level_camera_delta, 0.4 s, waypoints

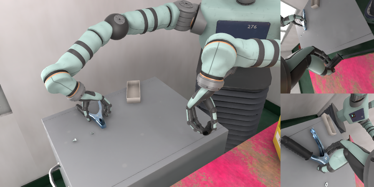R -178 549 672, 6 99 -12, 87 1 49, 47, tips 13 9 105, 17 69 105, 4 70 105. L 154 463 500, 30 82 -48, 82 -48 -31, 21, tips 12 -22 105, 18 -55 105, 3 -54 106. Camera 570, -3 57 82, 100 5 0

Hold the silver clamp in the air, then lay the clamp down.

R501503500500500500493t500506500i500495500m500495500 L500500500500500500498t500499500i500500500m500502499
